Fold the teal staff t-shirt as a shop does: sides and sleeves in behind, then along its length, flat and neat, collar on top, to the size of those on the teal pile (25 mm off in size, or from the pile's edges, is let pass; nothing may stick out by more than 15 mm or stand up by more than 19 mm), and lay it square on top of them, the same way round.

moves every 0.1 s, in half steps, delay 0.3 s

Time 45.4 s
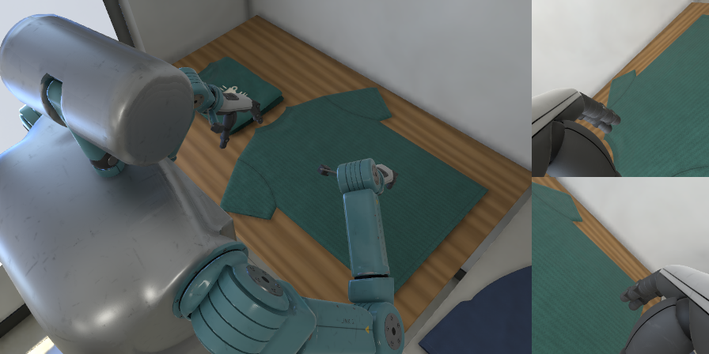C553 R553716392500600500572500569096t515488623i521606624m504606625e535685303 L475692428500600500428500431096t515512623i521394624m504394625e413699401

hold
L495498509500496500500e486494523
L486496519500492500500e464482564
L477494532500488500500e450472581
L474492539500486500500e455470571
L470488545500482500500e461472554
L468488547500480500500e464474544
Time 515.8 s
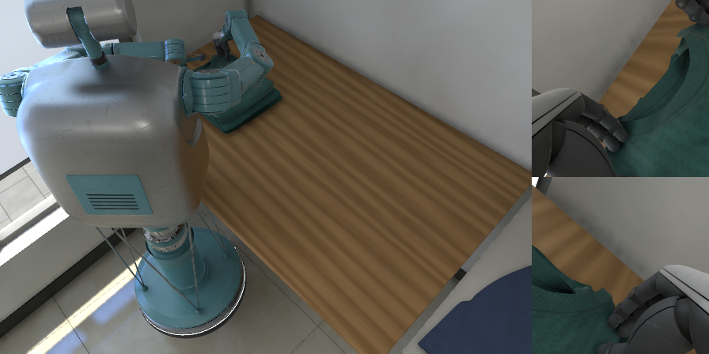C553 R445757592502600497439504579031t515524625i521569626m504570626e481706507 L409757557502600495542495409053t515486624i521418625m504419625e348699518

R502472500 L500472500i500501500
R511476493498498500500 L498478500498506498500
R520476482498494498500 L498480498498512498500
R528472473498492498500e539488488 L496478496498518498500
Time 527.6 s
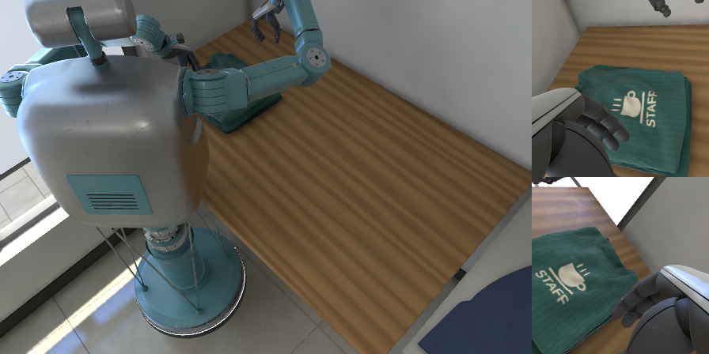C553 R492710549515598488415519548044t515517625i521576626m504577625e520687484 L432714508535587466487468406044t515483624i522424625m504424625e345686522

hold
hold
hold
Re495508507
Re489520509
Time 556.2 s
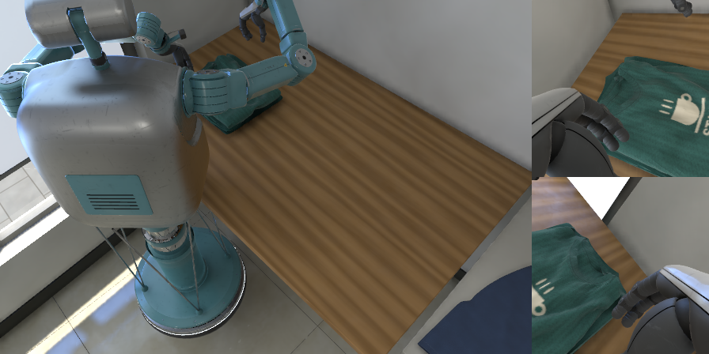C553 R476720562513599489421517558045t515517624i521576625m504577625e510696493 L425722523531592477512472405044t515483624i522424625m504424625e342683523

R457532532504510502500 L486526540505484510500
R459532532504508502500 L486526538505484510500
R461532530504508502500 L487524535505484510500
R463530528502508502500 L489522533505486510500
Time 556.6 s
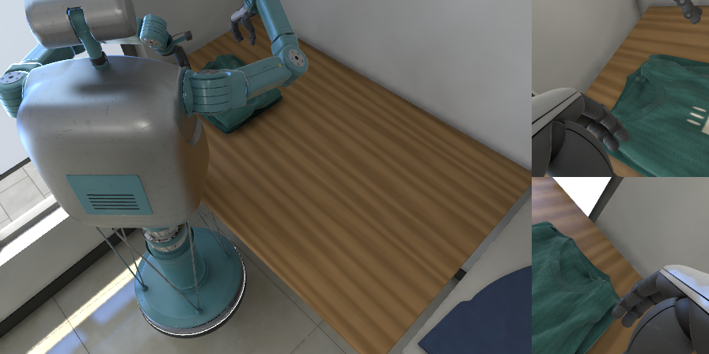C553 R467726569510599490425514564045t515517624i521576625m504577625e504699497 L422728531526595485526478406044t515483624i522424625m504424625e343684523

R466526525502508502500 L489520531505486508500e508496499
R470522523504506502500 L489518529505488508500
R474520521504506502500 L490514525505490506500
R478516518502504502500 L494512519505492506500
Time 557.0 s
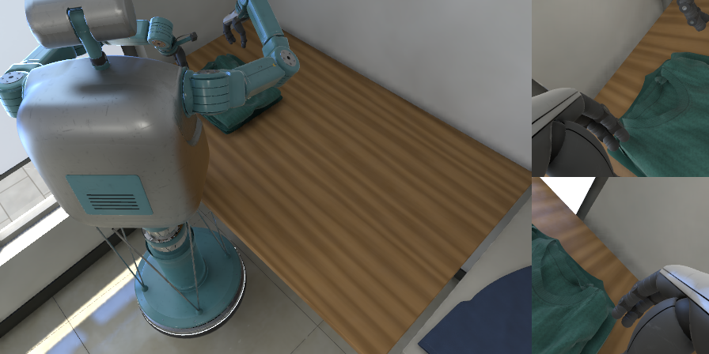C553 R460732574509599491428512568045t515517624i521576625m504577625e498702500 L419732538521597490537483409044t515483624i522424625m504424625e345684522

R487510509 L497508510
L498504504
R500500500
hold
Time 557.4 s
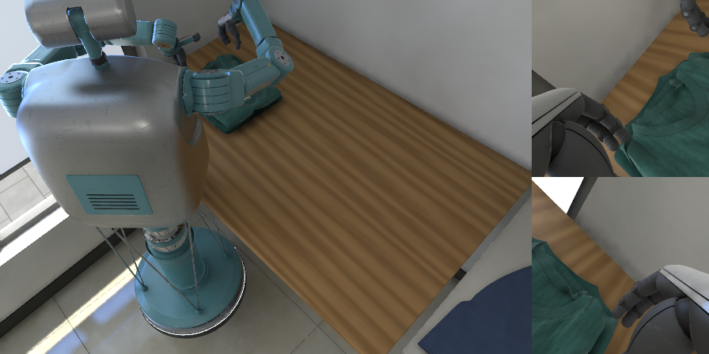C553 R456735577507599492429511570045t515517624i521576625m504577625e495703502 L418734542519598493541486410044t515483624i522424625m504424625e346684522

hold
R492506505498502498500 L497508508498498502500
R485512510498504496500 L494516517498496504500
R477520514495504494500 L492524523499496506500
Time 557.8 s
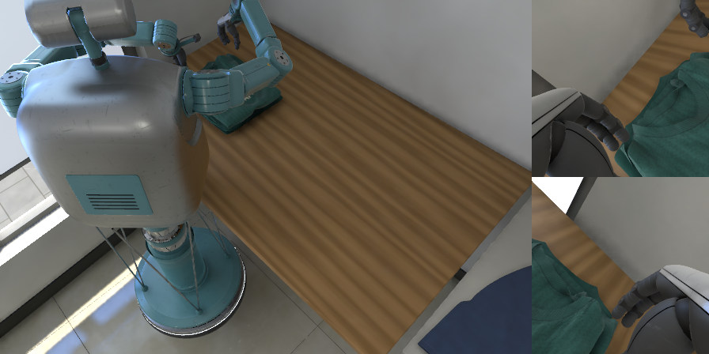C553 R456735577507599492429511570045t515517624i521576625m504577625e495703502 L418735542519598493541486410044t515483624i522424625m504424625e346684522

R473524515493504495500 L491528527497494508500
R470526517493504495500 L489532531497494508500
R468526519493504495500 L489532533497494508500
R468524519493504495500 L487532531497494508500
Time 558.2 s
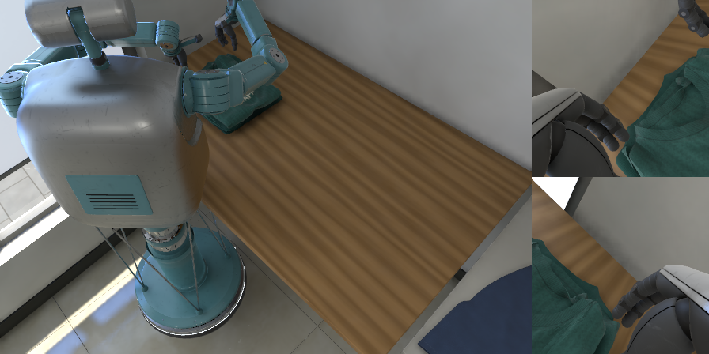C553 R452739580510599489432515572045t515517624i521576625m504577625e489703505 L416739546515599492545486412044t515483624i522424625m504424625e347686522

R471524517495504492500 L489530529497494508500
R475520516495504494500 L490526525499496508500
R481518512496504496500 L494520521499498506500
R489518507 L495520513
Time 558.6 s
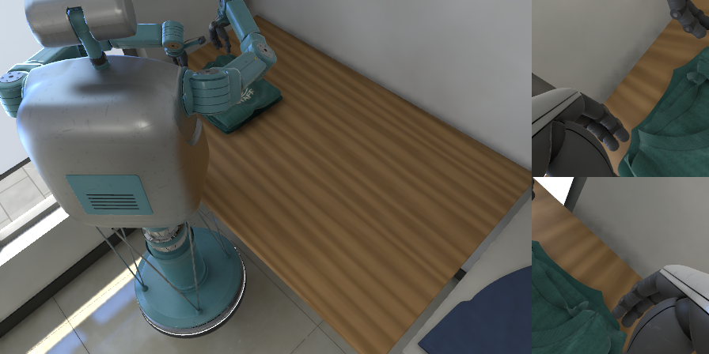C553 R445745584515597483435522573045t515517624i521576625m504577625e481701509 L413746553508599490550487414044t515483624i522424625m504424625e350688521

R496520500 L498520504
R502524498 L502524498
R504526498 L502526498
R504528498 L502528498
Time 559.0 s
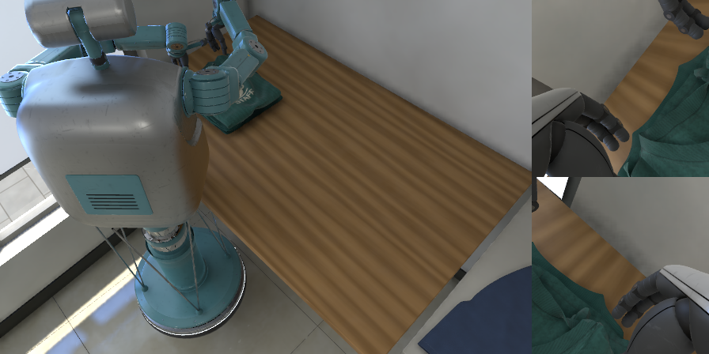C553 R443748585516597481436524573045t515517624i521576625m504577625e476701511 L412750555506599489551487415044t515483624i522424625m504424625e351690520

R502528498 L502528500e503526492
R500526498 L502526500
R500520498 L500520500
R500512500
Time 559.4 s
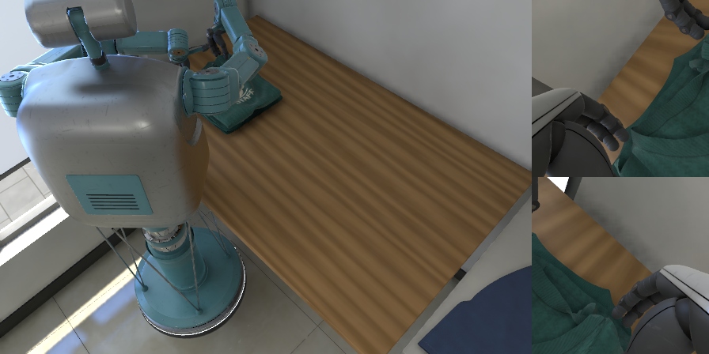C553 R444754584515597482436524573045t515517624i521576625m504577625e476703510 L413756555506599489551488415044t515483624i522424625m504424625e352693519

L500504500
R500500500
hold
hold
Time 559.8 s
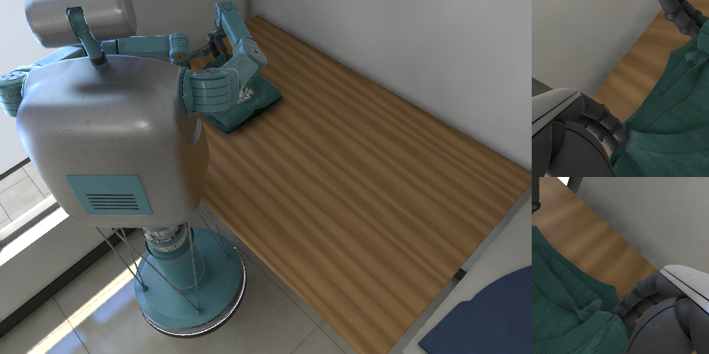C553 R443756584515597482436524573045t515517624i521576625m504577625e475704509 L413758555506599489551488415044t515483624i522424625m504424625e353695518

Rt500505500i500495500m500496500 L500502498t500495500i500505500m500505500
R502502498
Ri500495500m500496500 L500504500
Rt500504500i500495500m500496500 Lt500496500i500505500m500505500
R500500500i500495500m500496500 L502504500t500496500i500505500m500505500
R502502500t500503500i500495500m500496500 Lt500496500m500505500
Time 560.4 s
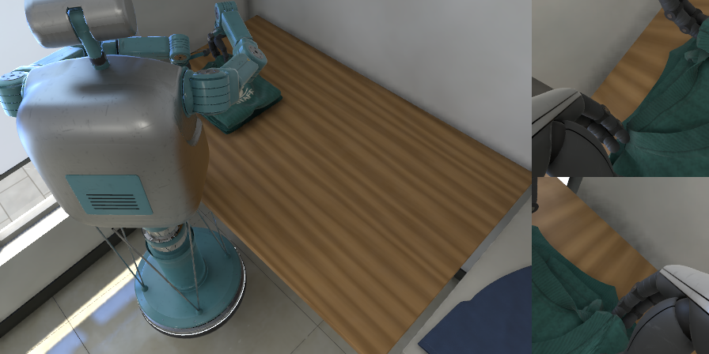C553 R444757584516597482436524573037t515521624i521572625m504574625e476705509 L413759555506599489551488415037t515479624i521428625m504428625e353696518

Rt500504500i500495500m500496500 L502504498t500496500i500505500m500505500
R502502498i500495500m500496500 Lt500496500i500505500m500505500
Rt500504500i500495500m500496500 Lt500496500i500505500m500505500
Rt500504500i500495500m500496500 Lt500495500i500505500m500505500
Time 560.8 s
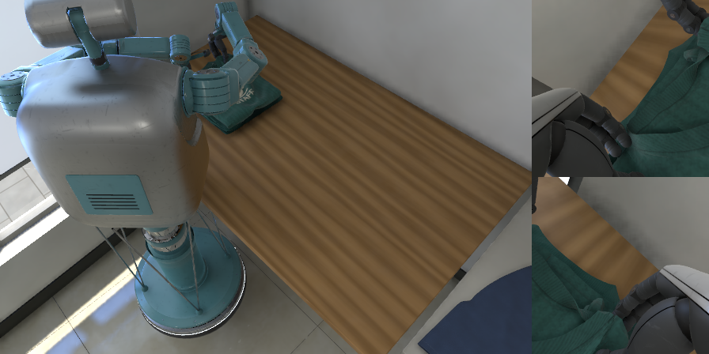C553 R444757584516597482436524573029t515524624i521567625m505569625e476705509 L413759555506599489551488415027t515475624i521433625m504433625e353696518

R502500500t500504500i500495500m500496500 Lt500495500i500505500m500505500
R502502500t500504500i500494500m500496500 L502500500t500495500i500505500m500505500
R502502498t500504500i500494500m500496500 Lt500495500i500506500m500505500
Rt500504500i500494500m500496500 Lt500495500i500506500m500505500
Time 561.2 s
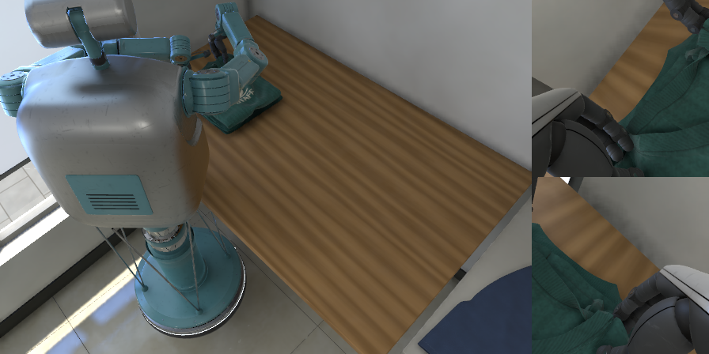C553 R444757584515597482436524573019t516528624i521561626m505564625e476705509 L413760555506599489551488415017t515470624i521439626m504439625e353696518

R502502500t499504500i500494499m500496500 L500502500t500495500i500506500m500505500
R502502500t499504500i500494499m500496500 Lt500495500i500506500m500505500
Rt500505500i500494499m500496500 L502502498t500495500i500506499m500506500
R502500498t500505500m499496500 Lt500495500i500506499m500506500
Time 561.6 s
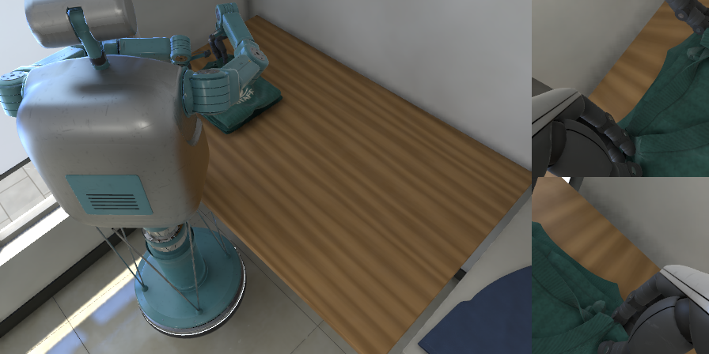C553 R444757583515597482436524573009t516533624i521555626m505559625e477705509 L413760555506599489551488415005t515465625i522445626m504445626e353696518

R502502498t500506500i500495499m499496500 Lt499494500
Rt500507499m500496500 Lt499493499m500504499
Rt500508499m500495500 Lt500492499
Rt500504499i500498499m500495500 Lt501490497i499505498m500505497
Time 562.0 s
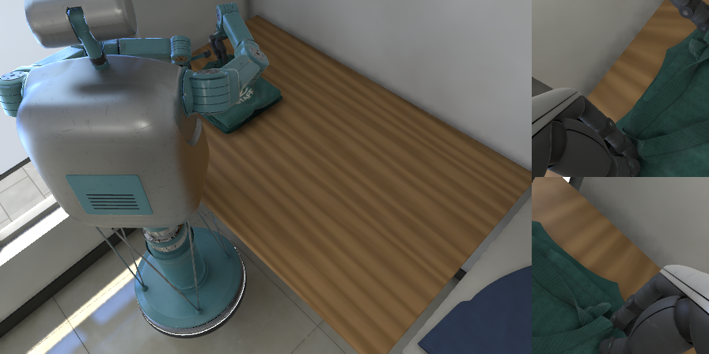C553 R445758583515597482436524573003t515535625i521551626m504555625e477706508 L413760554506599489551488415000t516461625i522450625m504450626e353696518

Rm500495500 Lt502478491i498513494m501509495
Rt501512497i499494498m500498499 Lt504467484i497520490m502513493
Rt502526491i498487494m501495497 Lt505464481i498521488m502514492
Rt504537484i497480490m501492494 Li500521489
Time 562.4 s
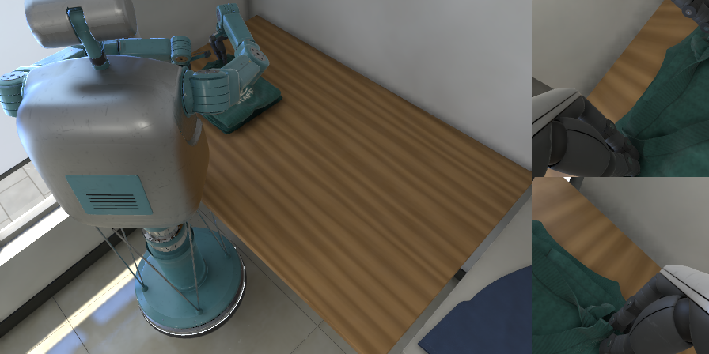C553 R445758583515597482436524573000t515535626i521549625m504549626e477706508 L413760554506599489551488415000t515460626i520453624m503451627e353696518

Rt505538482i497476488m501490494
hold
Lt505465482i497520489
hold
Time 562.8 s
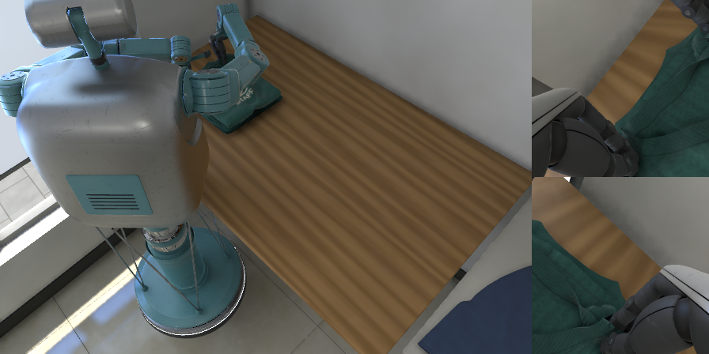C553 R445758583515597482436524573000t515538625i521550626m504549625e477706508 L413760554506599489551488415000t514459625i521454624m503451626e353696518

R500498500 L500498502
R500494502 L498494502
R499490506502502500500 L496490504
R497488508502502502500 L494488505
R495486509502502502500 L492486505
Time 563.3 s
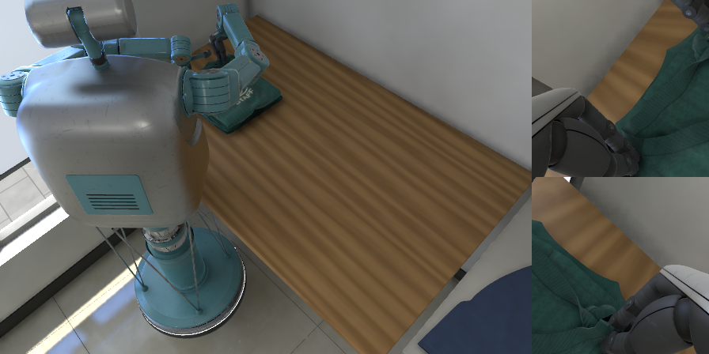C553 R445757583516597482436524573000t515538625i522550626m503548624e477706508 L413759554506599489551488415000t514459625i521454624m504451626e353696518

R497484508502502502500 L492486505
R497486508 L492486505
R497488506502500502500 L494488505
R496494504502500502500 L496492504
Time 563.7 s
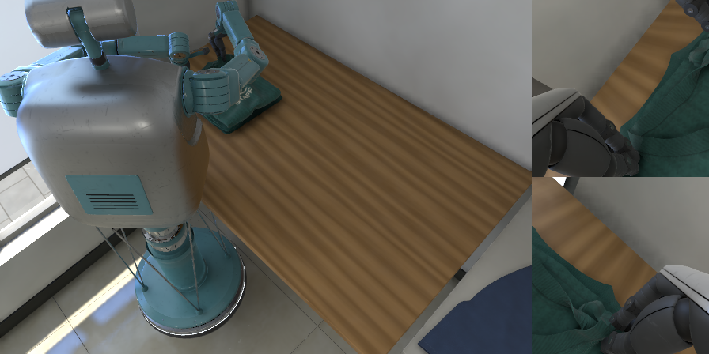C553 R444754585514597483437522575000t515538625i522550626m503548624e477704509 L412757555506599489551488415000t514459625i521454624m504451626e352695519

hold
R500500500
hold
hold
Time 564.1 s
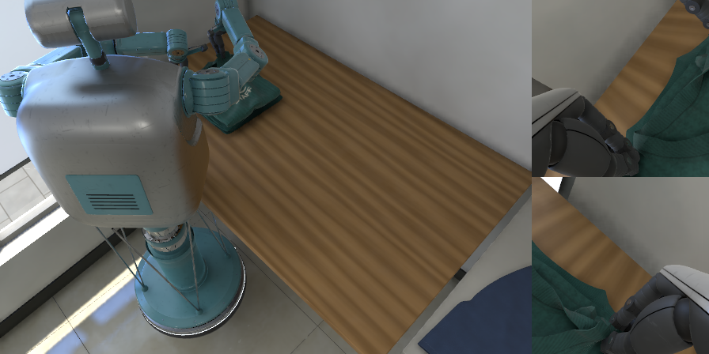C553 R444753586513598484437521575000t515538625i522550626m503548624e476704510 L411755556506599489551488415000t514459625i521454624m504451626e351694519

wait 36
L500500498t504476489i498510495m501505496
L500498498502500500500t502501497i501488502m500488499
L502498498t501521500i502473502m501479500
L502500500502500502500t500527500i501474500m501474500
L502500500t500523501
L502498498t500510499i499491499m500491499
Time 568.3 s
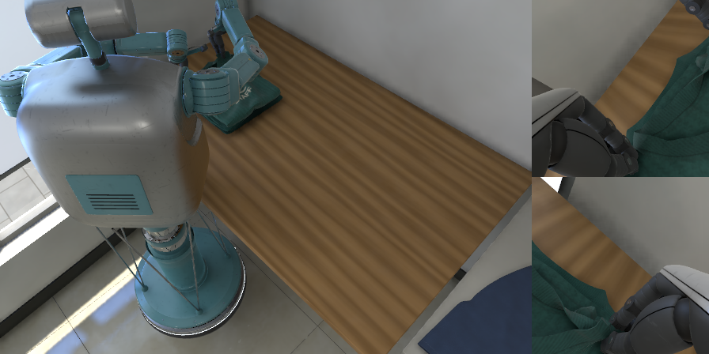C553 R444753586513598484437521575000t515538625i522550626m503548624e476704510 L411755556506599490551488415004t515461623i521444626m504442625e351694519

L504498498t500502500
L504498498502500502500
L502500498
L502500498
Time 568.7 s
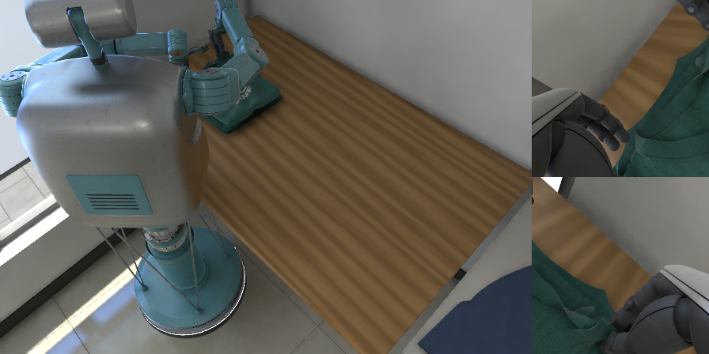C553 R444753586513598484437521575000t515538625i522550626m503548624e476704510 L412755556506599491551489415044t515483624i521424625m504424625e352694519

hold
L502500498
L502500498502500500500
L502504498
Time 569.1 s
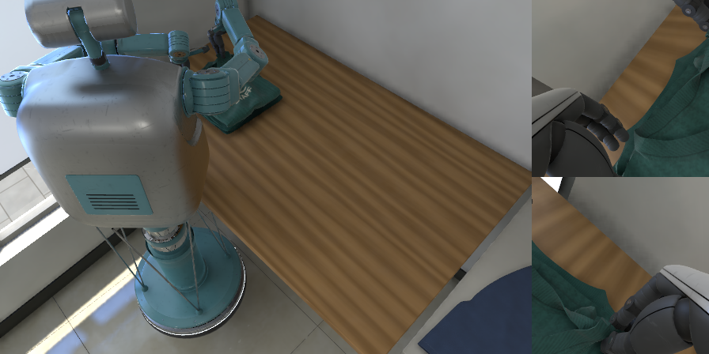C553 R444753586513598484437521575000t515538625i522550626m503548624e476704510 L412755555505600492551490414045t515483625i521424625m504424625e352694519

L500510500
L500516500500500502500
L500520500
L502522498502500502500
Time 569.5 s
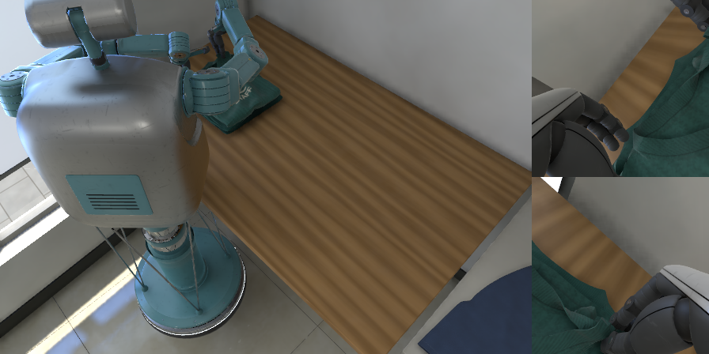C553 R444753586513598484437521575000t515538625i522550626m503548624e476704510 L412755555505600493551491414045t515483625i521424625m504424625e353695519

L502520498
L502518498e503518494
L500514500e501520492
L500508500
